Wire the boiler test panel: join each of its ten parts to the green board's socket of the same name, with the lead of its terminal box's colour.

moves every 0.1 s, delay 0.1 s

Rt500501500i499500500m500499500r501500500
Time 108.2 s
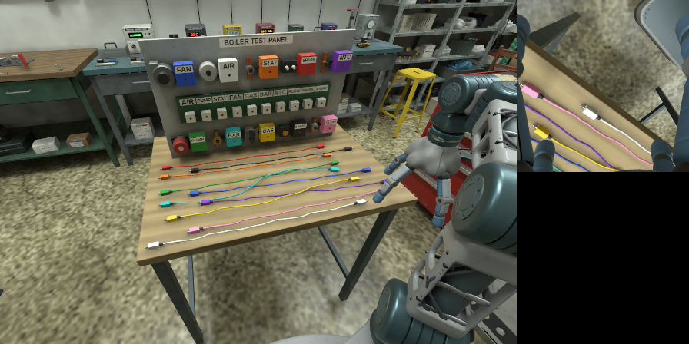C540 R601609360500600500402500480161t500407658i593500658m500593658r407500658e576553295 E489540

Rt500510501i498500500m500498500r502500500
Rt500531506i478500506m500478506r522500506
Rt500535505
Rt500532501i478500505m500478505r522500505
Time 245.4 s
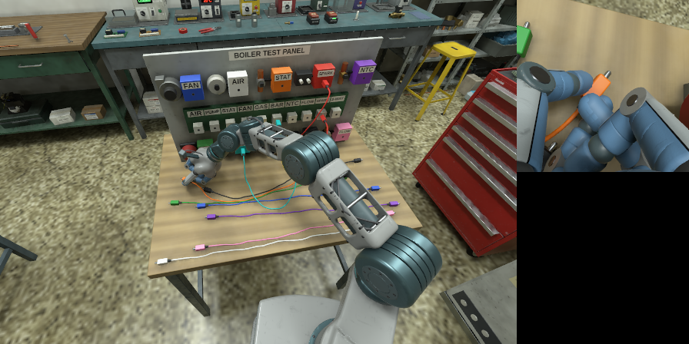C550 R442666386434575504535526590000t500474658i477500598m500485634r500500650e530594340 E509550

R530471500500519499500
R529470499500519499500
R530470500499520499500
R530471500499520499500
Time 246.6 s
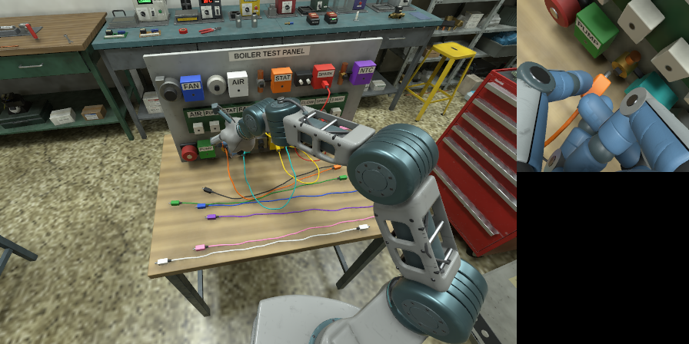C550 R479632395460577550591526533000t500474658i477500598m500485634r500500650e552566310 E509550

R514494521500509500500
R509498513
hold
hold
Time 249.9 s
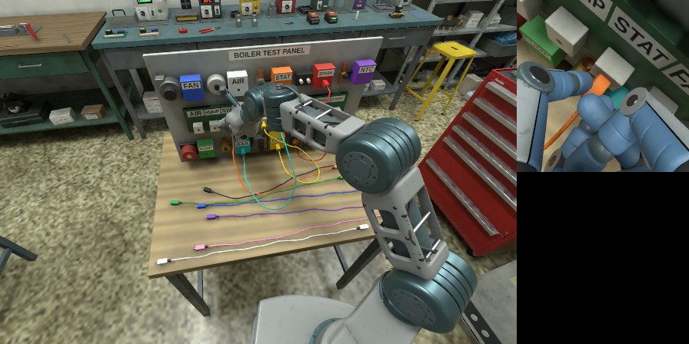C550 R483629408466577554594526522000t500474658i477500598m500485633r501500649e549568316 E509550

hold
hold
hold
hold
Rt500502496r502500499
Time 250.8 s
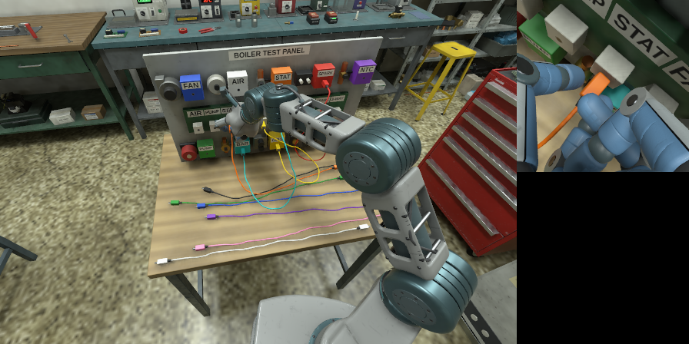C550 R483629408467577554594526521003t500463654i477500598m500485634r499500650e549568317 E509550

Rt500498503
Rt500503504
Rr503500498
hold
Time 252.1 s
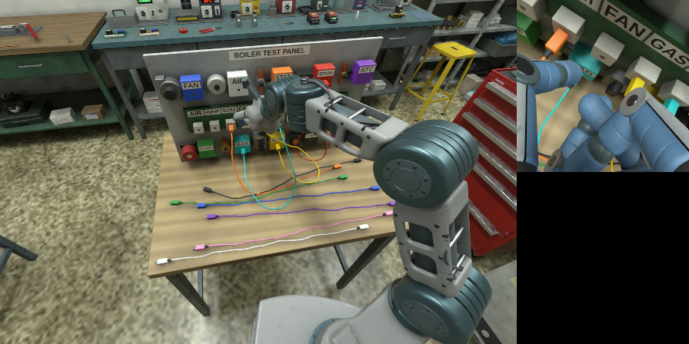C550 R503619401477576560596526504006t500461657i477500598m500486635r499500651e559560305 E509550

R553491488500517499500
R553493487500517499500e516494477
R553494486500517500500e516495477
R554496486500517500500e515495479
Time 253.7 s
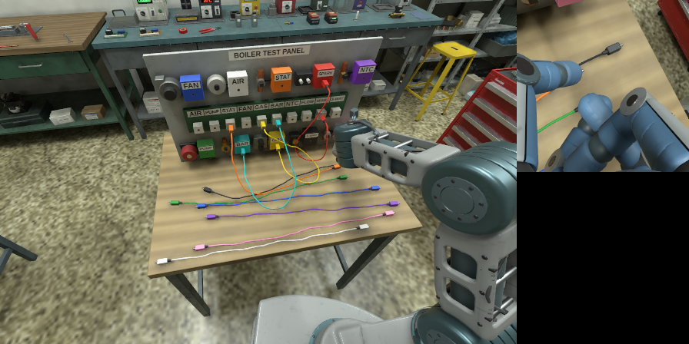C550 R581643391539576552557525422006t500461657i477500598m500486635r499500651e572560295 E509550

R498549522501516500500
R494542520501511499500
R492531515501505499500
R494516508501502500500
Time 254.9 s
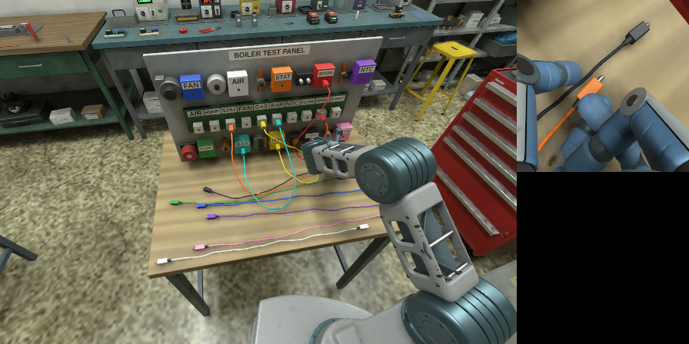C550 R579669400549575544540525412006t500461657i477500598m500486635r499500651e561578318 E509550

R500511500
hold
hold
Rt500511500
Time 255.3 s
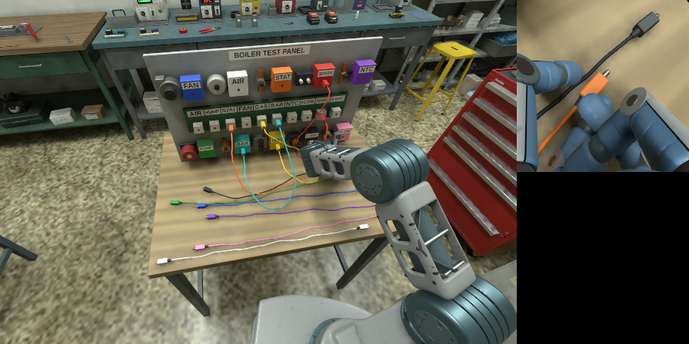C550 R579672400549576544540525412006t500461657i477500598m500486635r499500651e560581320 E509550

Rt500512504
Rt500521497
Rt500527491
Rt500532482
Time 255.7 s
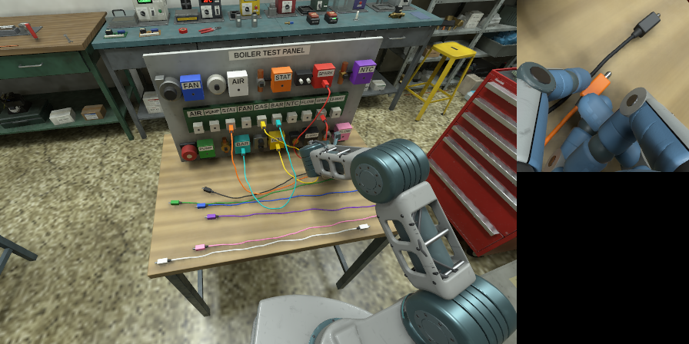C550 R579672400549576544540525412000t500472660i477500598m500486635r499500651e560581320 E509550

Rt500532482r505500496
Rr508500494
Rt500531482r511500491
Rr513500489
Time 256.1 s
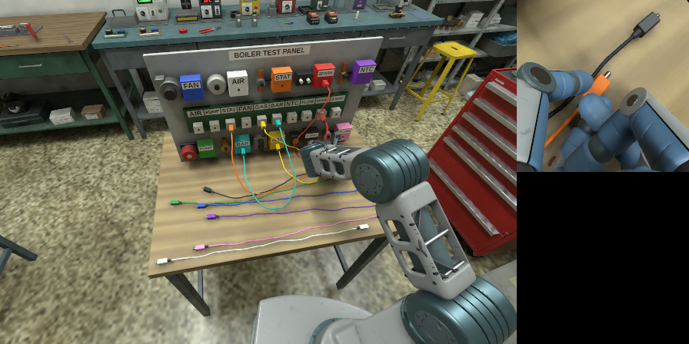C550 R579672400549576544540525412000t500474659i477500598m500486635r499500651e560581320 E509550

Rr515500488
Rr516500487
hold
hold
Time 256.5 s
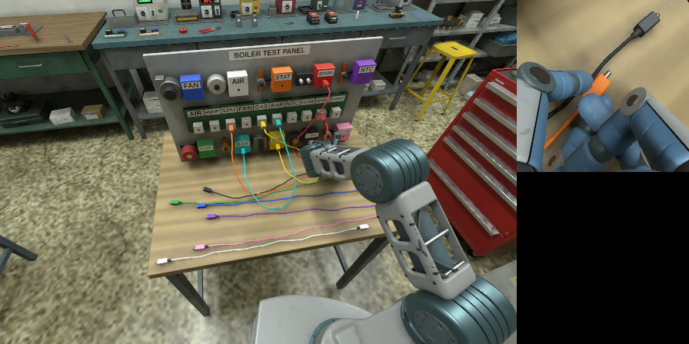C550 R579672400549576544540525412000t500474658i477500598m500485634r500500650e560581320 E509550

R504490493500499500500
R508477486500496500500
R512463479500490500500
R512456474500484501500
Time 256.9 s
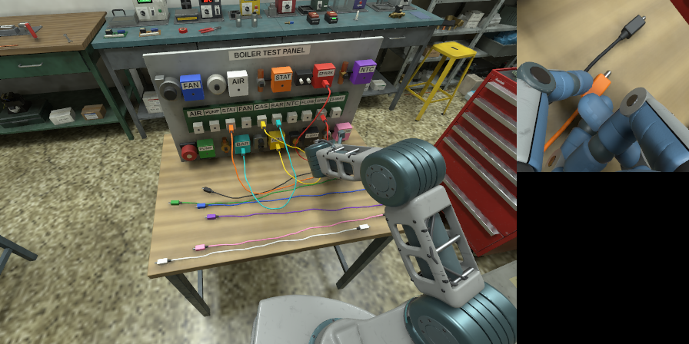C550 R581666396547575546544525414000t500474658i477500598m500485634r500500650e562577315 E509550

R509452472500481501500
R503451472499480501500
R494451475499480500500
R486452479499480500500
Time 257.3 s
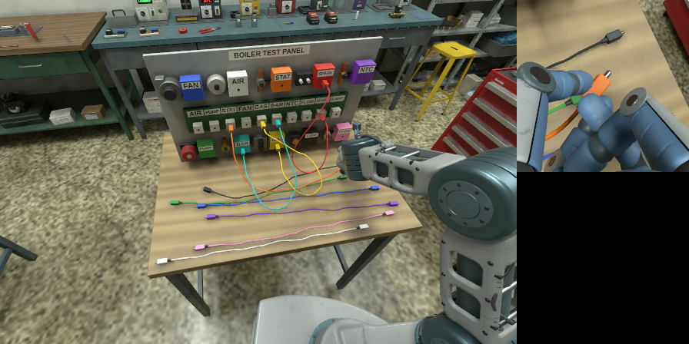C550 R583646385532576557566525429000t500474658i477500598m500485634r500500650e574561293 E509550

R477453486499480501500
R470456493499480501500
R464459501499479501500
R460461506499479501500
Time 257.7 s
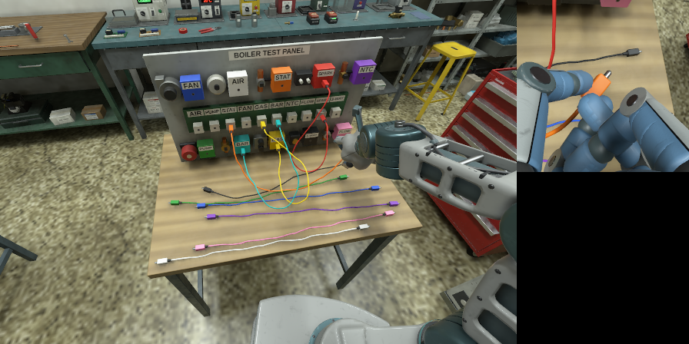C550 R573627380514576563583525451000t500474658i477500598m500485634r500500650e581552276 E509550

R459464512499480501500
R458467516500480500500
R458469520500480500500
R458470524500480501500
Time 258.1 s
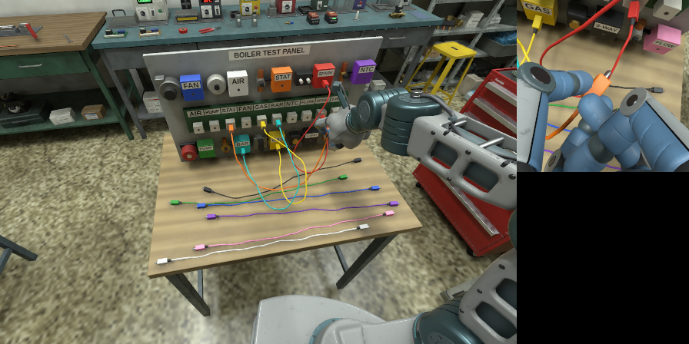C550 R555613385495577564594525477000t500474658i477500598m500485634r500500650e582551276 E509550

R459472528499480501500
R461474531499480500500
R463475536500480501500e490514547
R467478539500481501500
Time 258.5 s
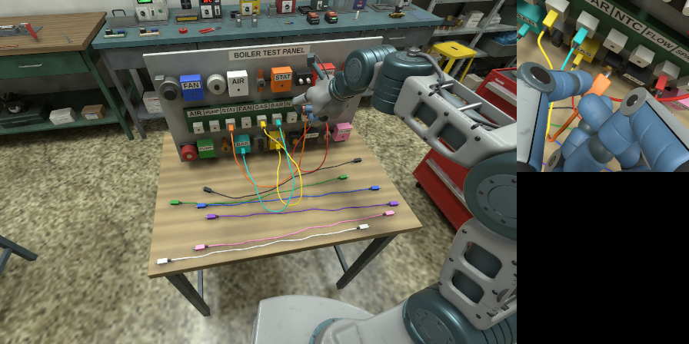C550 R539602395479578559597525501000t500474658i477500598m500485634r500500650e578553289 E509550

R474486535500486501500
R478493527500492501500
R487497514
R496498504501499500500
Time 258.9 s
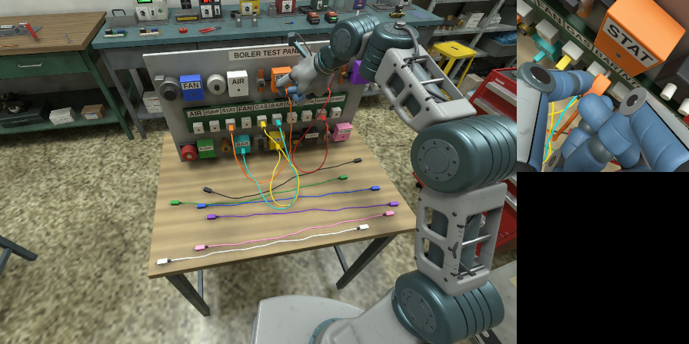C550 R526596409466578553594526521000t500474658i477500598m500485634r500500650e574559308 E509550

hold
R500500500
hold
hold
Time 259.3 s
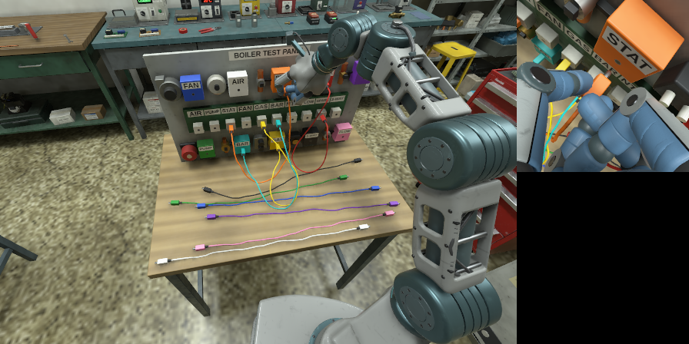C550 R526596410466578553594526522000t500474658i477500598m500485634r500500650e573559310 E509550

R499500506500501501500
R498500511499501501500
R498501513
R499501511
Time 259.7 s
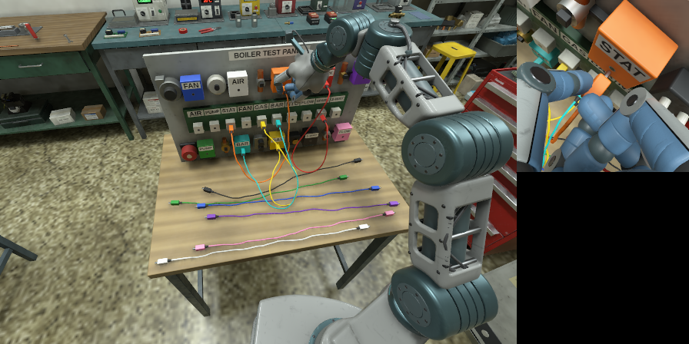C550 R525596413466578553594527521000t500474658i477500598m500485634r500500650e572560312 E509550

R500499506
hold
hold
hold
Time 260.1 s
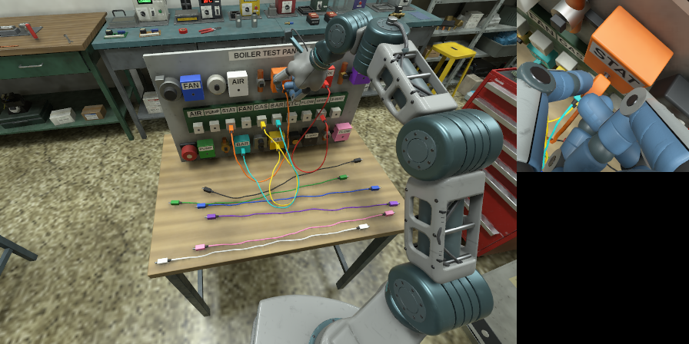C550 R525595415466578553594527521000t500474658i477500598m500485634r500500650e571561316 E509550

R500501506
R500502508
R500502509
R500502509
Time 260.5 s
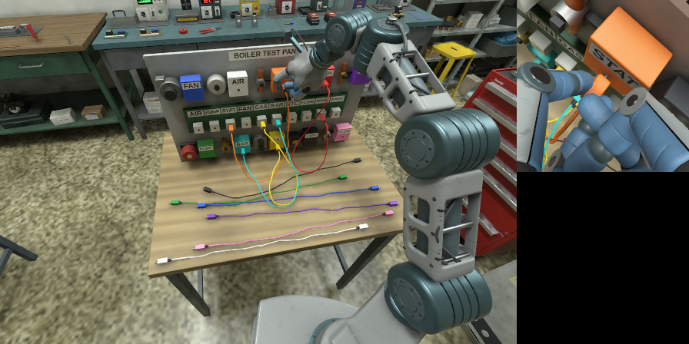C550 R525595416466578552594527522000t500474658i477500598m500485634r500500649e571561317 E509550

hold
R500503509
hold
R500503510
hold
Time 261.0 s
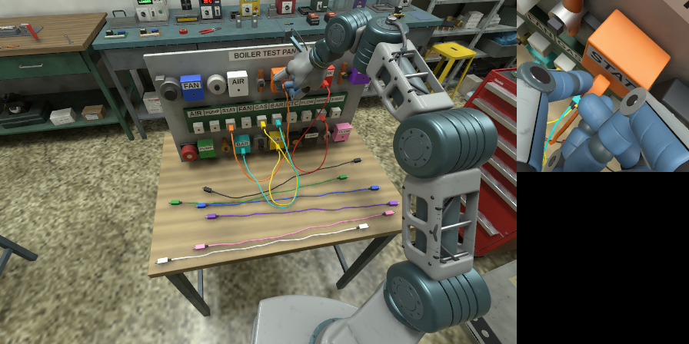C550 R525596416466578552594527522000t500474658i477500598m500485634r500500649e571562318 E509550

R501501507
hold
hold
R500501502
R500500498
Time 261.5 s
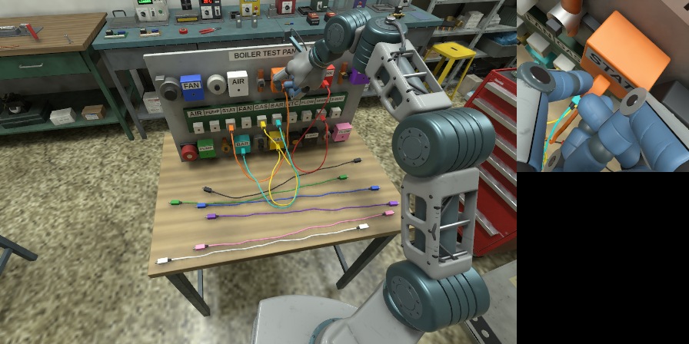C550 R525596417466578552594527522000t500474658i477500598m500485634r500500649e571562318 E509550

R500500497
hold
hold
Rt500512493r502500499
Rt500484498r503500498
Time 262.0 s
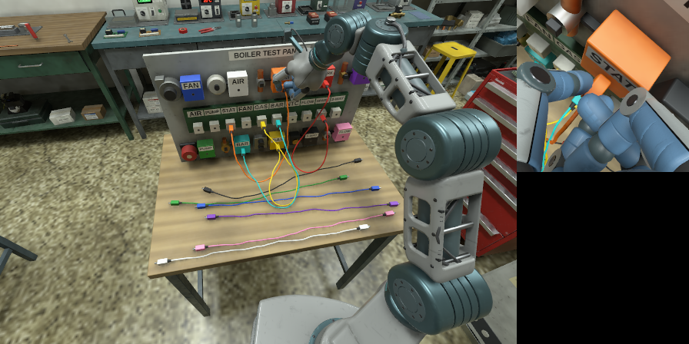C550 R525596415466578553594527521000t500474658i477500598m500485633r501500649e571561315 E509550

Rt500488496r505500498
Rt500487496r504500498
Rt500490500r503500498
Rt500497503
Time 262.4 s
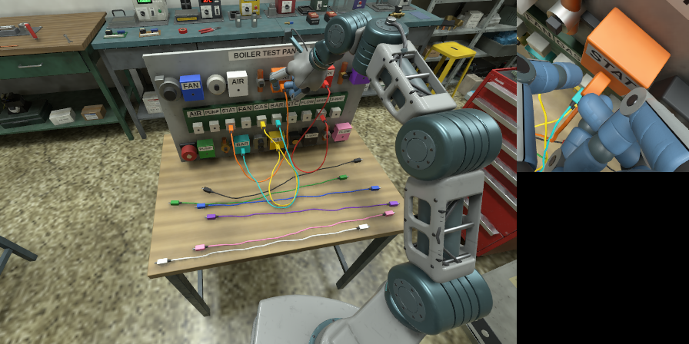C550 R525596415466578553594527521006t500460654i477500598m500485634r499500651e571561316 E509550

Rt500501504
Rt500504502
hold
hold
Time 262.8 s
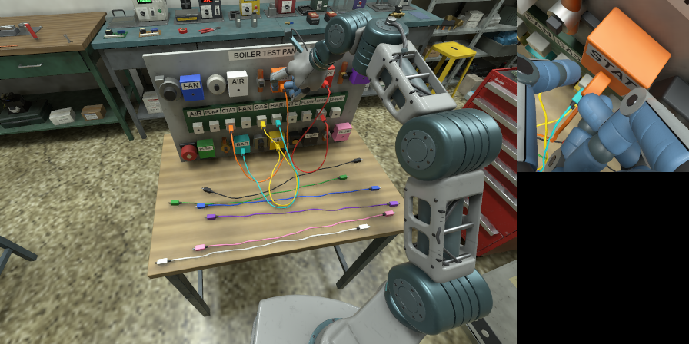C550 R525596415466578553594527521006t500460658i477500598m500485634r499500651e571561315 E509550

Rt500501500
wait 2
R505489495
R512479489500501500500
R528474485500507500500
R542479484500514500500
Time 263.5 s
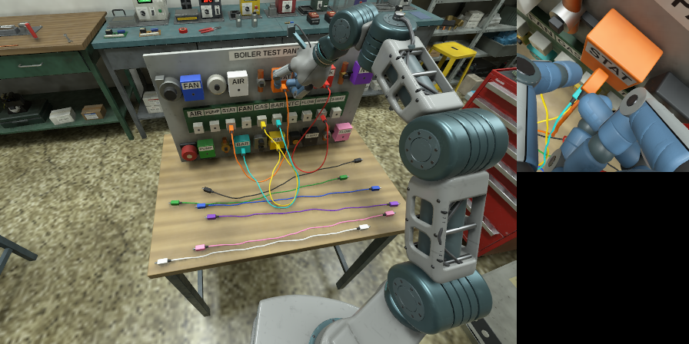C550 R528591413466578553594527520006t500461657i477500598m500486635r499500651e573560314 E509550

R551489484500518500500
R553501484500519499500e514494464
R552511485501520499500
R550518486501520499500
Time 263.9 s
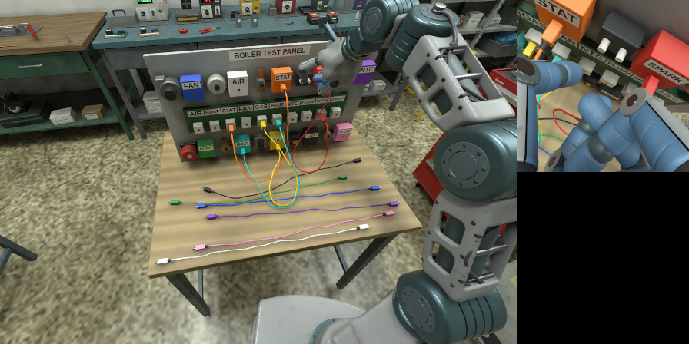C550 R547587407480578560596527498006t500461657i477500598m500486635r499500651e578555301 E509550

R547524487500520499500
R545530488500520499500
R542535488500520499500
R539537489500520499500
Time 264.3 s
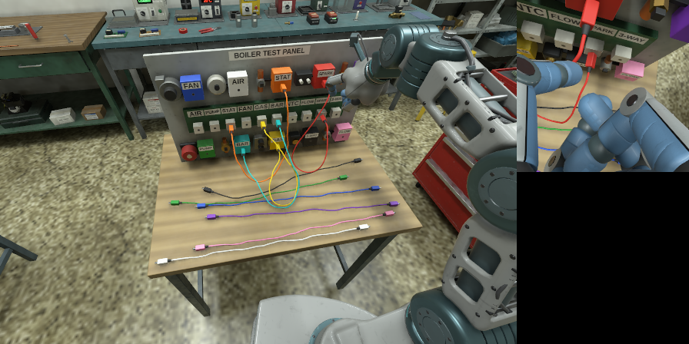C550 R568596401498577564592526471006t500461657i477500598m500486635r499500651e582553289 E509550

R535541492500520499500
R533544495501520499500
R530546497501520499500
R527548499500520499500
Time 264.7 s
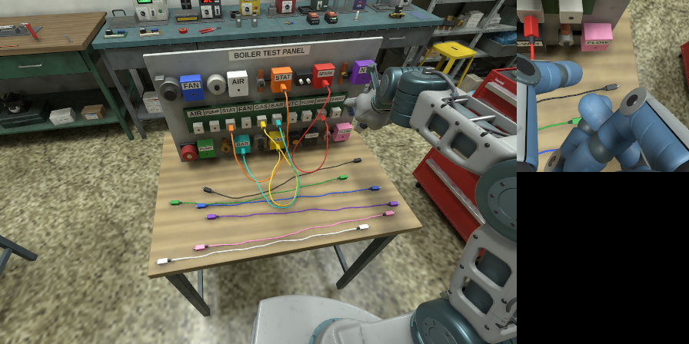C550 R582611398515577562582526449006t500461657i477500598m500486635r499500651e582554287 E509550

R522550503500520499500
R519551507500520499500
R516552511500520499500
R512552515501519499500
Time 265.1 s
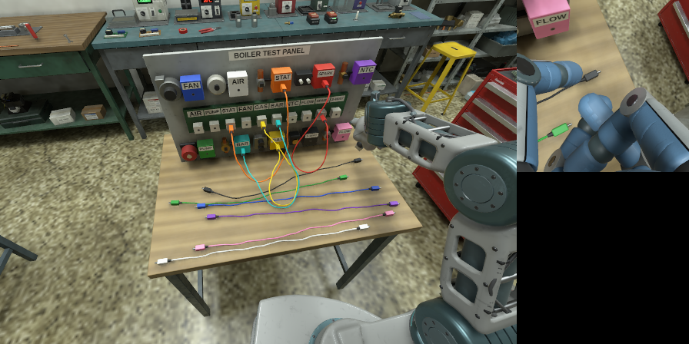C550 R595634398535576554561525425006t500461657i477500598m500486635r499500651e579559298 E509550

R509553518501519499500e484537547
R506551519500519499500
R504544516500513500500
R501533514501506500500
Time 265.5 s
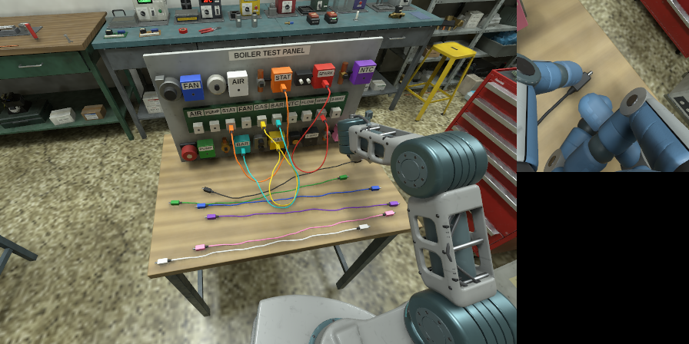C550 R600656405550576542538525411006t500461657i477500598m500486635r499500651e572573317 E509550

R501517507501502500500
R499506503
R499501501500500500500
hold
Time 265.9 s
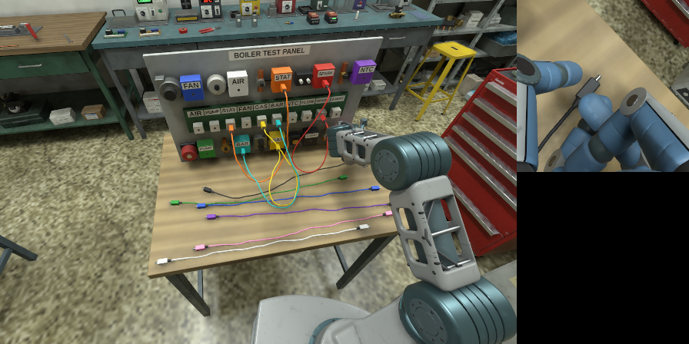C550 R601665408552575540533525409006t500461657i477500598m500486635r499500651e570579324 E509550

hold
R501507500500498500500
R501514500500497500500
R501518500
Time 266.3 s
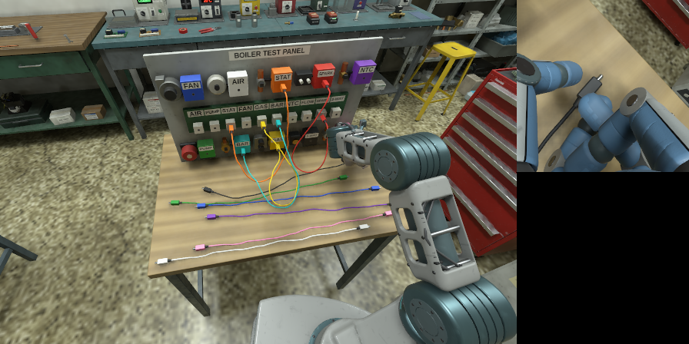C550 R601667408552575541534525409006t500461657i477500598m500486635r499500651e570580325 E509550

R501517500500499500500
R500511500
hold
hold
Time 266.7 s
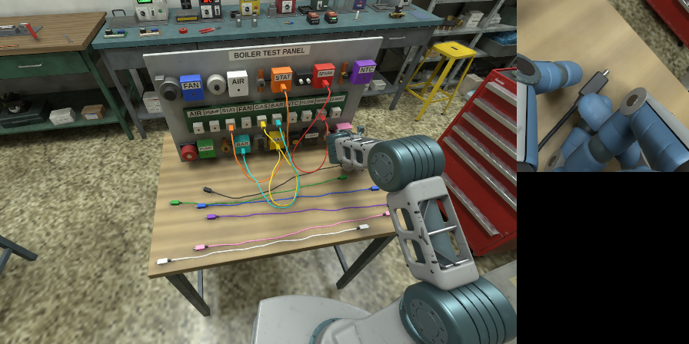C550 R601672408551575541535525410006t500461657i477500598m500486635r499500651e570583326 E509550

hold
Rt500511500
Rt500513504
Rt500521497
Rt500527489
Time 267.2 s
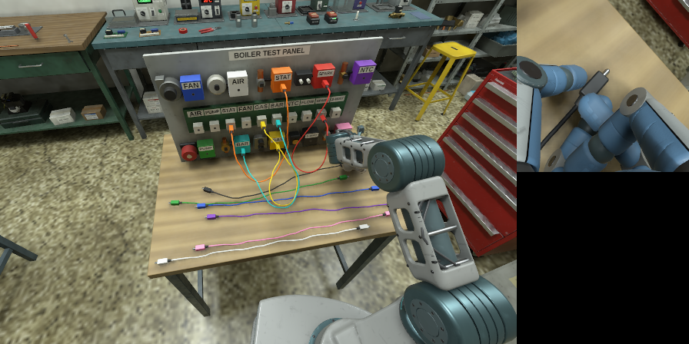C550 R601672408551575541535525410000t500469659i477500598m500486635r499500651e570583326 E509550

Rt500532483
Rr506500496
Rt500530484r509500493
Rr511500491
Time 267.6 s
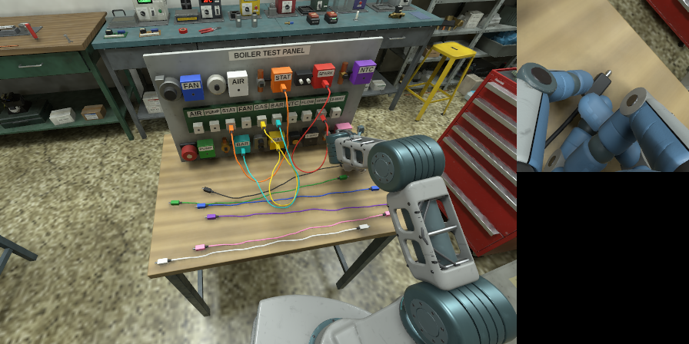C550 R601672408551575541535525410000t500474659i477500598m500486635r499500651e570583326 E509550

Rr513500489
Rr515500488
Rr516500487
hold
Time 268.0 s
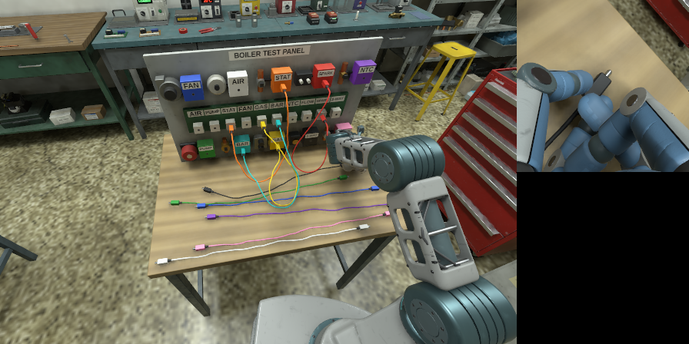C550 R601672408551575541535525410000t500474659i477500598m500485634r500500650e570583326 E509550

hold
R501495500500496500500
R501488499500492500500
R500483498500487501500
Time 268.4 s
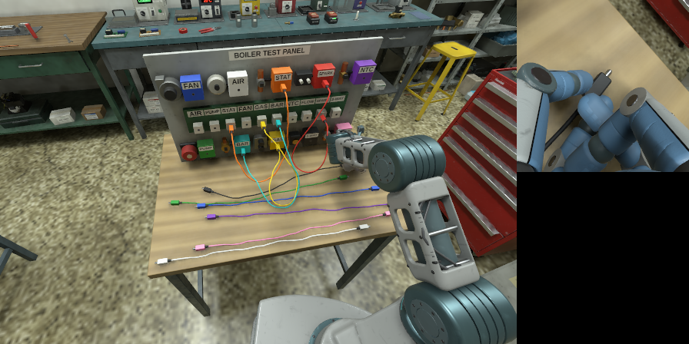C550 R601672408550575542537525411000t500474659i477500598m500485634r500500650e571582325 E509550

R499483498499483501500
R497484500500480500500
R496485501500480500500
R492486501500480501500
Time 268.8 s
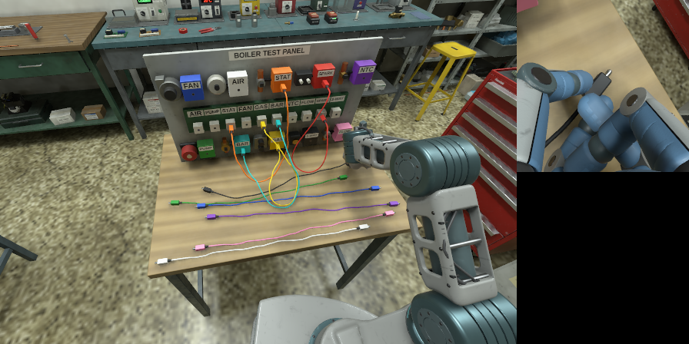C550 R600665408539576552557525421000t500474659i477500598m500485634r500500650e577575317 E509550

R490488502500480501500
R489491502500479501500
R488493503500479501500
R487496503500480501500e513499492
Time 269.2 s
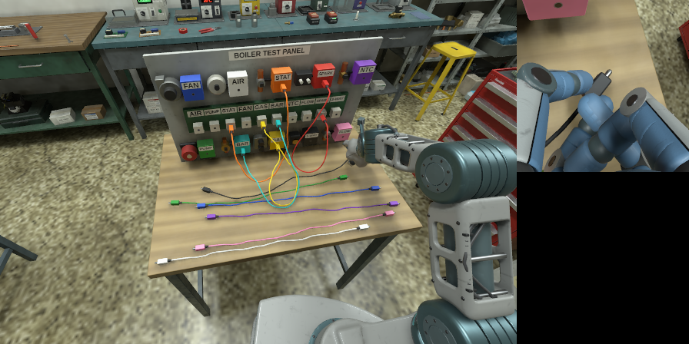C550 R596660409522576561577525441000t500474659i477500598m500485634r500500650e583570310 E509550

R486496504500480501500e513502494
R486497504500480500500e512504497
R486497504500480500500
R485499504499480501500
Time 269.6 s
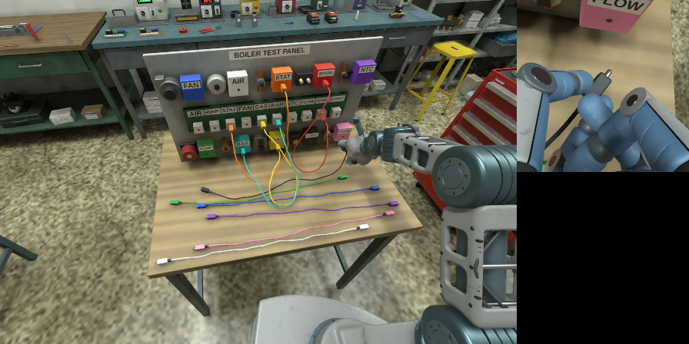C550 R589658411503576565591525466000t500474659i477500598m500485634r500500650e588570307 E509550

R484499505499479501500
R485500504500479501500
R485500504500480501500
R485499504500480501500
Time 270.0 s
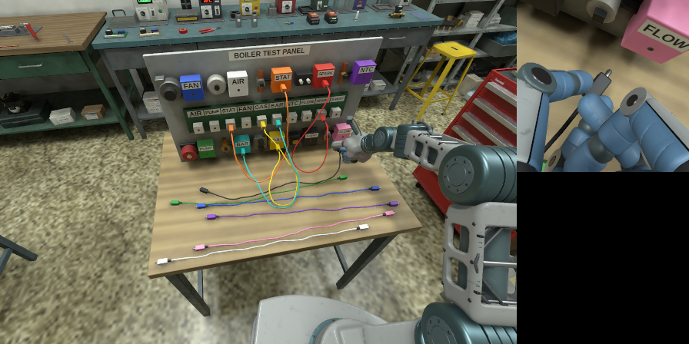C550 R582658412484576562597525494000t500474659i477500598m500485634r500500650e592572310 E509550

R481500504500481500500
R470500504500486500500
R459501504500492500500
R459500505500496500500
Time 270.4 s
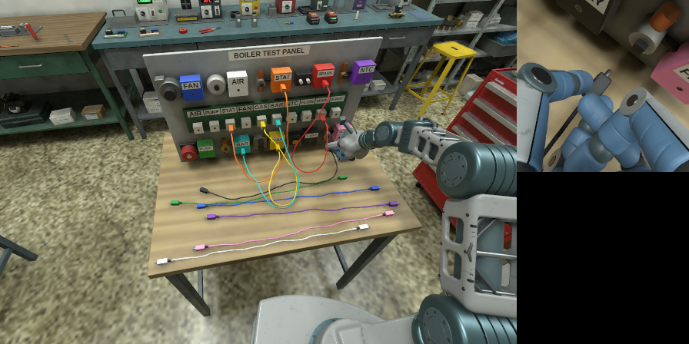C550 R573658414468576556595526519000t500474659i477500598m500485634r500500650e594575314 E509550

R467500505e485504504
R482500503e491503502
hold
R500500500
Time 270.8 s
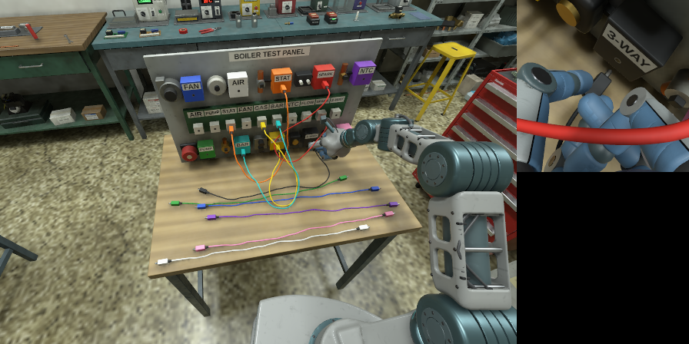C550 R560658416466577555594526522000t500474659i477500598m500485634r500500650e588576317 E509549

hold
hold
hold
hold
